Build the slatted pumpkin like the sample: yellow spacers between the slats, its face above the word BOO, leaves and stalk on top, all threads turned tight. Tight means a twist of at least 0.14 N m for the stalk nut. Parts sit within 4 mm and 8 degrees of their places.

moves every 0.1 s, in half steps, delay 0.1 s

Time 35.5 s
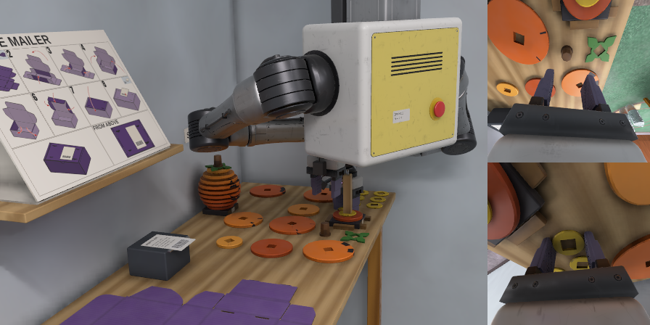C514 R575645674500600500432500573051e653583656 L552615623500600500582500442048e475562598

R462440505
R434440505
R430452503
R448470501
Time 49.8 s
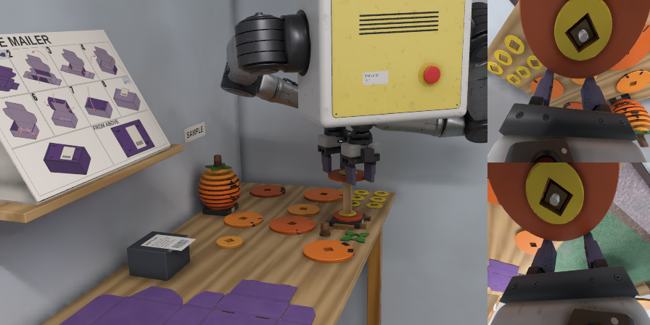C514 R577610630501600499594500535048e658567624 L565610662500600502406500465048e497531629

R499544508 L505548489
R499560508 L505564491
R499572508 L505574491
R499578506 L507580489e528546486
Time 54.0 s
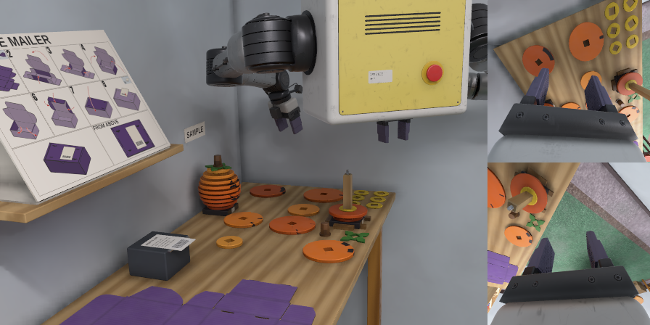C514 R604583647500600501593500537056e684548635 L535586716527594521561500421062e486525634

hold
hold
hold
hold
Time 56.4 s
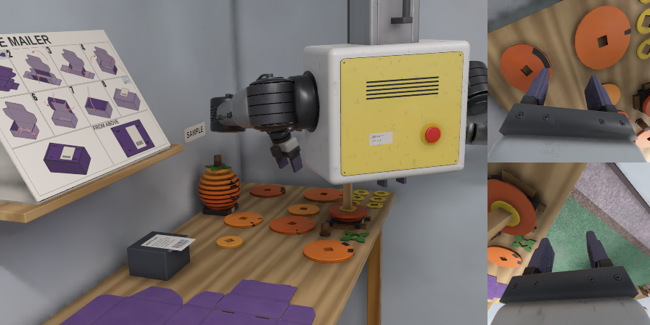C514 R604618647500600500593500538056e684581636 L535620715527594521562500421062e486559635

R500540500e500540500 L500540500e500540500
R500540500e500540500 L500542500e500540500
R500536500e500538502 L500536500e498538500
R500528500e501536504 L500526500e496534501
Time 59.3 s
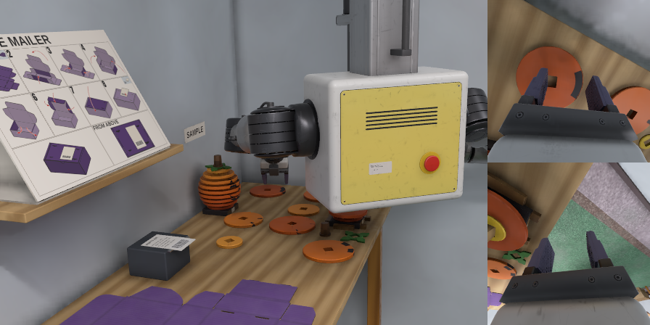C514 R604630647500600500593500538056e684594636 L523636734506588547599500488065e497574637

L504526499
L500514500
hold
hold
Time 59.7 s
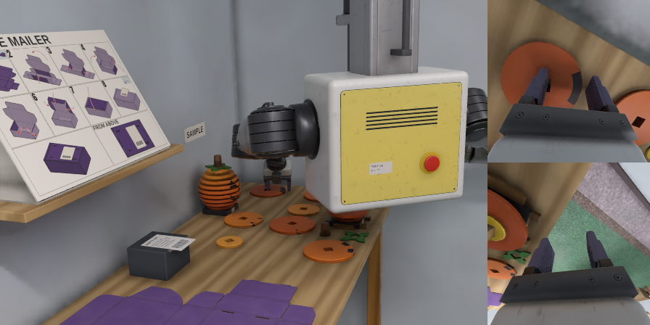C514 R604630647500600500593500538056e684594636 L524642734506588547599500488065e500578637

L500500500500500500482
hold
hold
L500502500
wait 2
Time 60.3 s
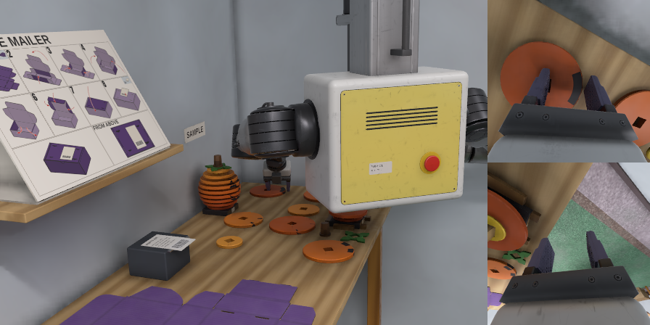C514 R604630647500600500593500538056e684594636 L524642734506588547599500488056e500578637

L500500500
hold
L500500500498502500494
hold
L500500500500500500500
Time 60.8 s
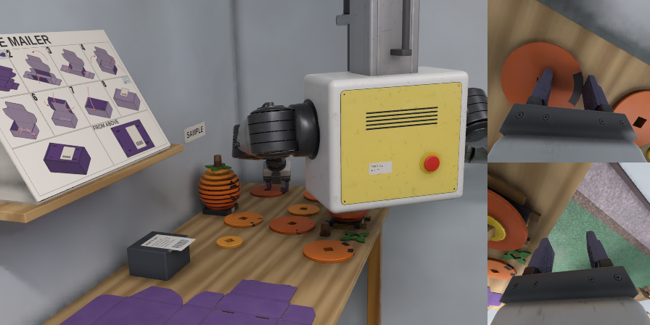C514 R604630647500600500593500538056e684594636 L524642734506588546599500487052e501578637

hold
hold
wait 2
L500484500
L501468496500502500500
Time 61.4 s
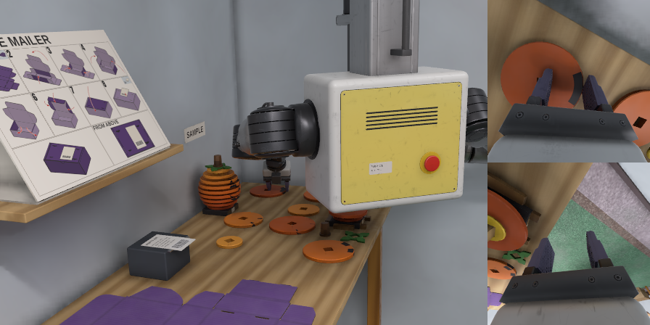C514 R604630647500600500593500538056e684594636 L524642734506588547599500488052e501578637

L503466479500506500500
L507476459500512500500e426468491
L512490434500518500500
L518496419500524500500
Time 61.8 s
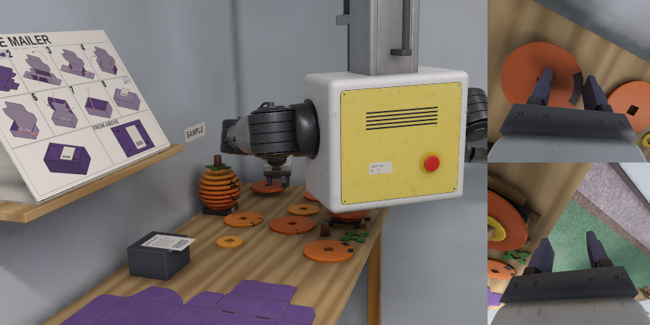C514 R604630647500600500593500538056e684594636 L525637730508588547599500484052e491573636

L519500413500526500500
L518500419498524500500
L514512438498518500500e459494483
L511524460500512500500e481502490
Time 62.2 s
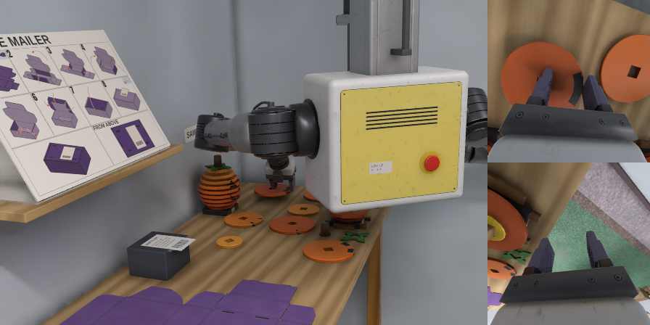C514 R604630647500600500593500538056e684594636 L528636713515588545595500468052e474570630

L506530481
L501526496500502500513
L500518500
hold
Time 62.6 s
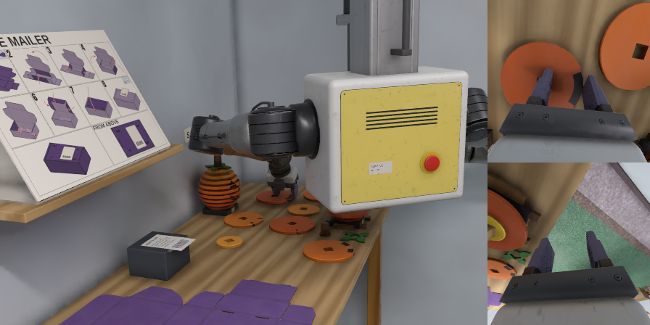C514 R604630647500600500593500538056e684594636 L530642708518588544593500462052e472571629

hold
hold
hold
L502482500500502500500
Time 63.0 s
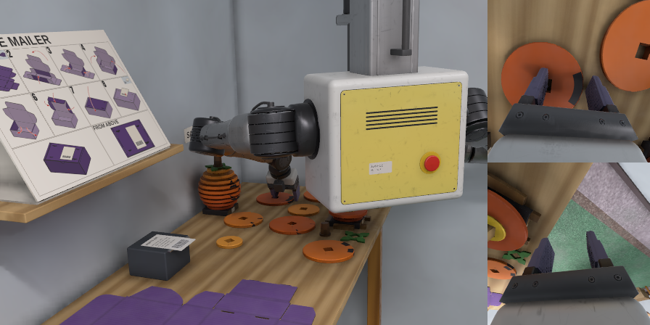C514 R604630647500600500593500538056e684594636 L530642708518588544593500462065e472572629

L506464497498504500500
L525460491492512503500
L552472479487524506500
L584484467481540511500
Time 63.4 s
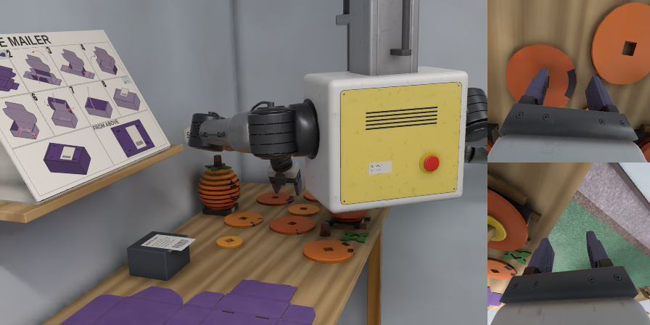C514 R604630647500600500593500538056e684594636 L533636706519590540590500457065e472569630

L605494458478550515500e573486533
L615500453476554519500
L615500453477554521500
L613498453479556523500
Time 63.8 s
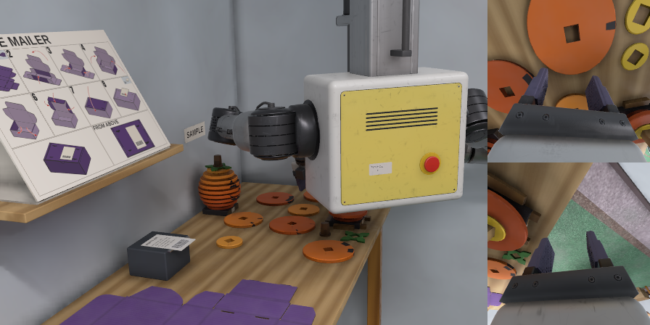C514 R604630647500600500593500538056e684595636 L554635698518597518570500428065e486566636

L609498454483556524500
L598498459487548524500e613492514
L578502468491540521500
L550510479496526515500
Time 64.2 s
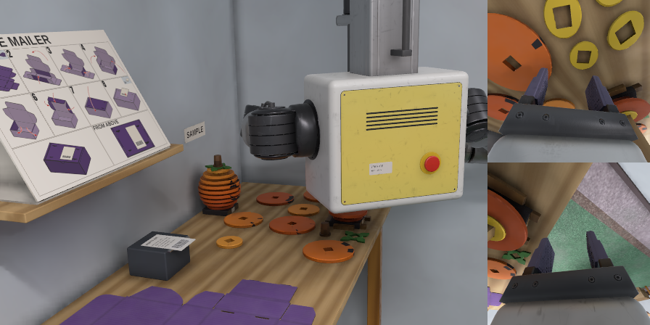C514 R604630647500600500593500538056e684594636 L576635689505600502539500408065e508566640

L525522489497514508500
L506516497
hold
hold
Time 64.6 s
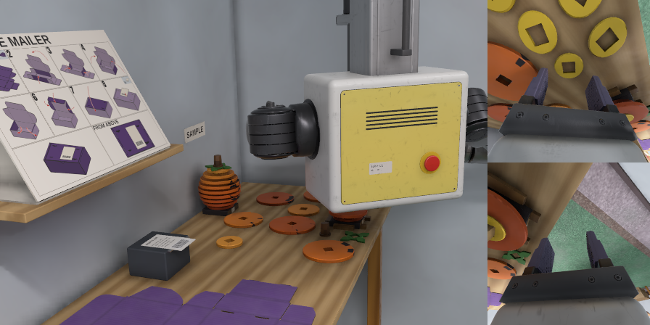C514 R604630647500600500593500538056e684594636 L581637687500600500530500405065e518567640

hold
hold
L500516500
L500530500
L500538500
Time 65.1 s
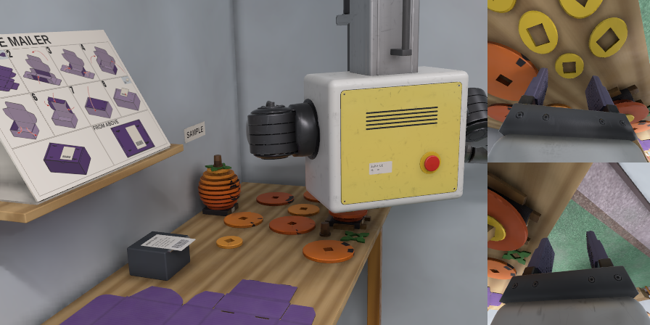C514 R604630647500600500593500538056e684594636 L580638687500600500530500405065e518568639

L500532500
L500522500
hold
hold
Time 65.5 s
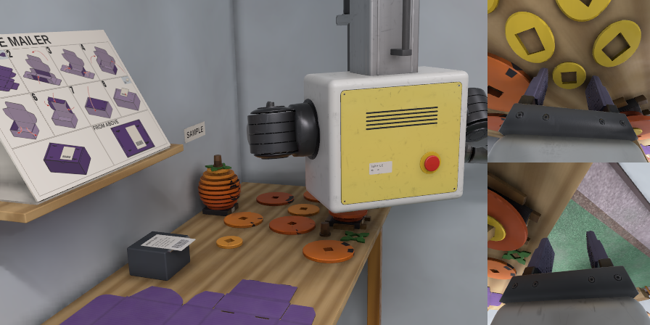C514 R604630647500600500593500538056e684594636 L581645687500600500530500405065e520572639

L500500500500500500482
hold
hold
hold
hold
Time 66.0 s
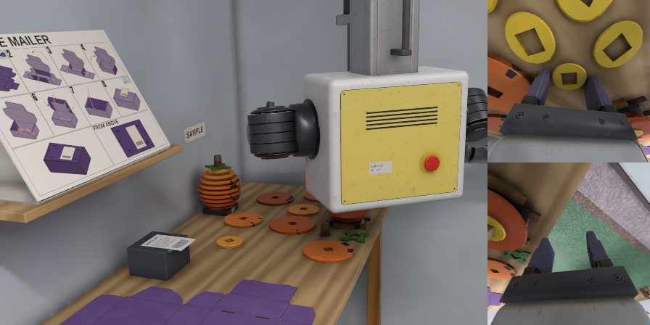C514 R604630647500600500593500538056e684594636 L581645687500600500530500405056e520573639

hold
hold
hold
R486496516500492500524 L496478502500502500496
R468490536500482500500 L487458506500504500500
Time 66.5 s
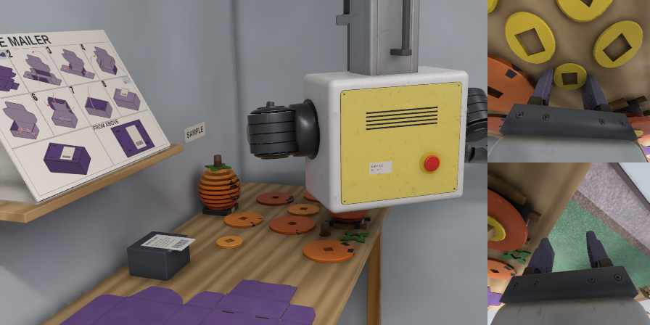C514 R604630647500600500592500538056e684594636 L581645687500600500530500405051e520573639

R444484564500468500500 L456450518502518500500e457462508
R426480582500456500500 L423458530500532500500e442466506
R413478594500450500500 L394464540500546500500e426474502
R410480598500448500500 L379468546500552500500e419482496
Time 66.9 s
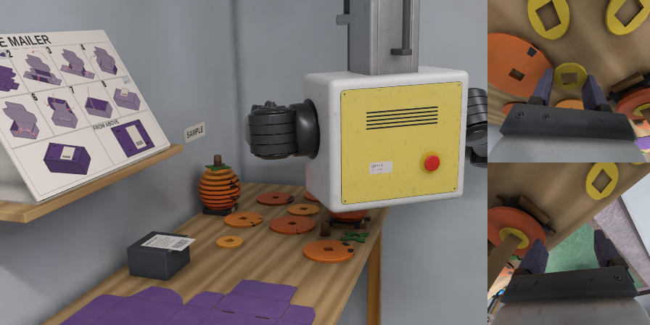C514 R592627661500600500580500560080e673594644 L570636691500600500515500401051e512566640

R410490600500446500500 L373468547500556500500e420480492
R410500602502446502500 L373468547500556500500
R410514602502446502500 L373468547500556500500
R414524598502446500500 L375472547500554500500
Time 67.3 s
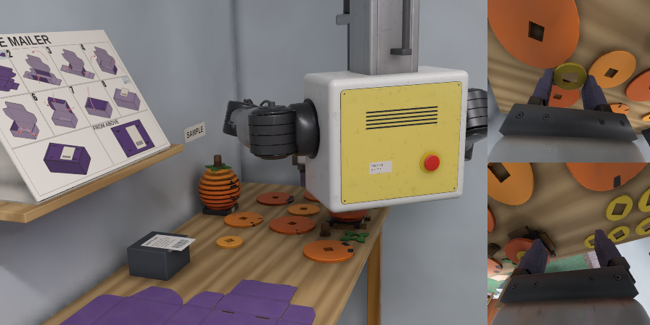C514 R573625682500600500552500586080e653590656 L544629701500600500475500403051e496562639

R415528594502448500500 L385474543500552500500
R423528589502452500500 L400478537500546500500
R441524570502464500500 L433492525500532502500e487492496
R462518547502476502500 L461504513502518502500
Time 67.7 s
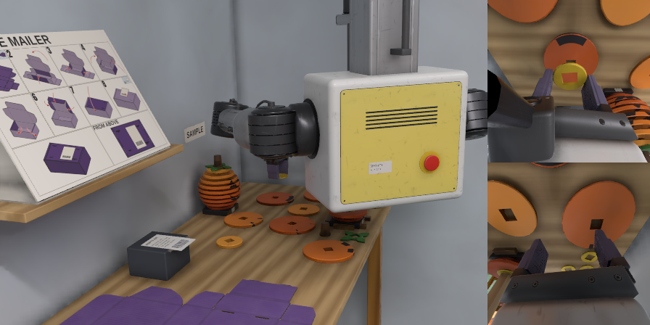C514 R556631701501600500518500598080e630586660 L521624709501600500444500417051e487562636

R483512522502488500500 L489508506
R497504506502496500500 L498504500500502500500
hold
hold
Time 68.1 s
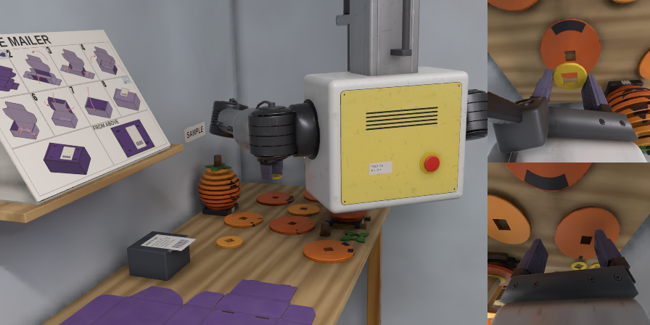C514 R553632705500600500510500599080e621585661 L518625710500600500440500420051e487561636

hold
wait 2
L502518500
L502538500
L502564498
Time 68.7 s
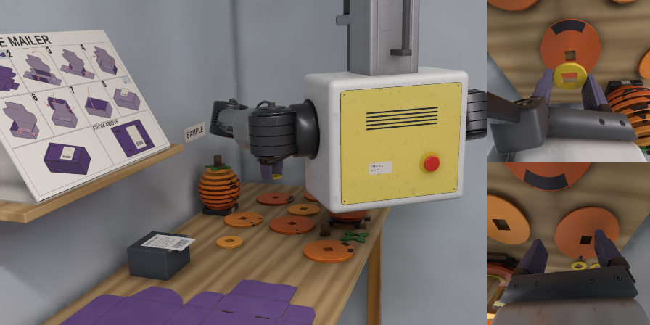C514 R553632705500600501511499599080e621585661 L518626710500600500440500420051e487562636

L499574496
L499568496
L500548500500500500510
L500524502
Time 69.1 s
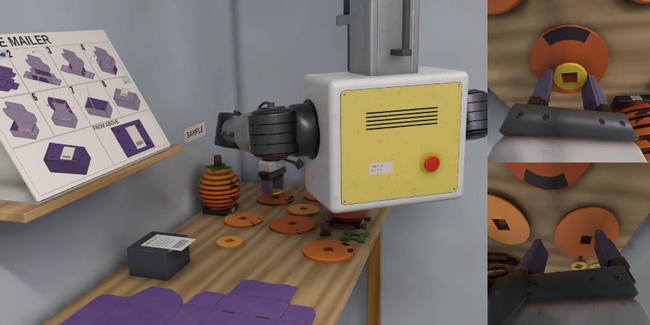C514 R553632705500600501511499599080e621585661 L518639709500600500440500420051e490571636

hold
hold
hold
hold
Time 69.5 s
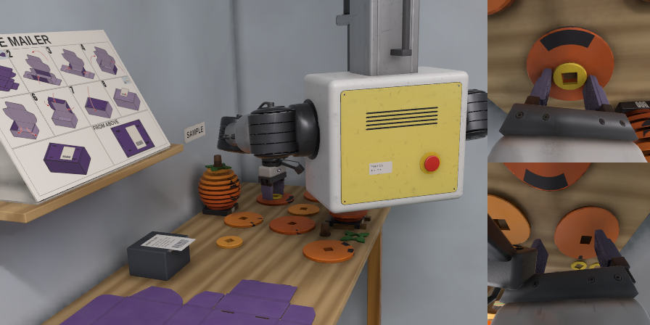C514 R553632705500600501511499599080e621585661 L518642710500600500440500420059e491573636

hold
hold
R490504501 L498486500500498500500
R480506501498502500500 L492476501500492500508
R462510499498504500500 L470474504500478500500
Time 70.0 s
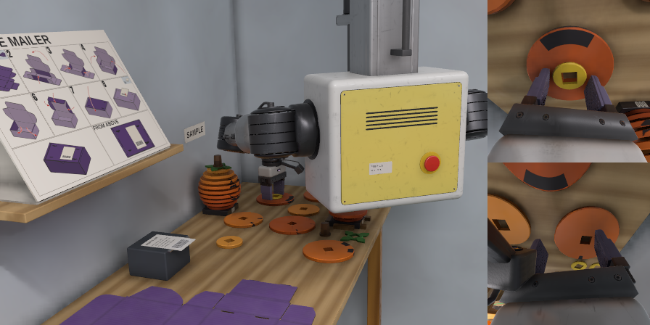C514 R552633705500600501511499599080e621585661 L518642709500600500440500420061e491572636

R452512500500508500500 L450484506500464500500e477486495
R445516499502508500500 L436490506500454500500e475486493
R449514499500506500500 L430492507500448500500
R462512499500504500500 L444494507500456500500
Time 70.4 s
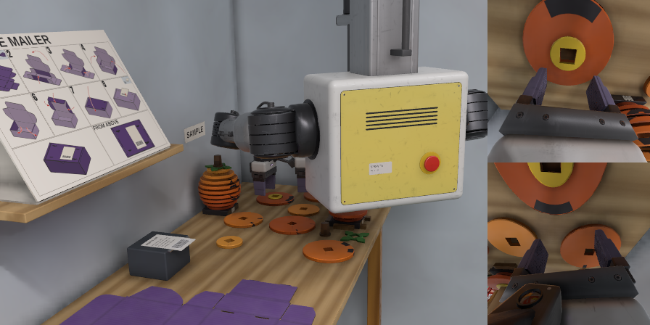C514 R543635705500600500515500599080e611585659 L509638711500600500460500408069e486569635

R476506501500504500500 L462498505500470500500
R490504501 L482500502500486500500
hold
hold
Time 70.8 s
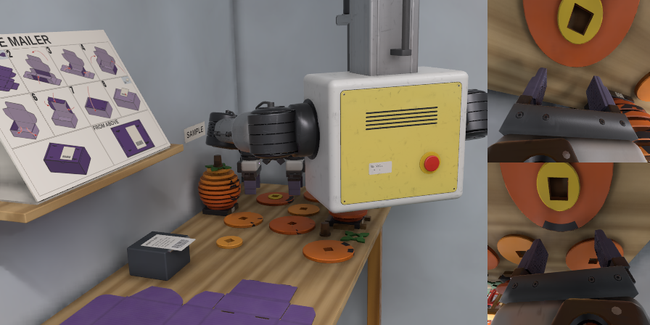C514 R537637705500600500518500598080e603584657 L500637711500600500482500402069e484569634

L502500500500500500500
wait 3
R500516500 L500516502
R500534500 L500532502
R502542500 L502542500
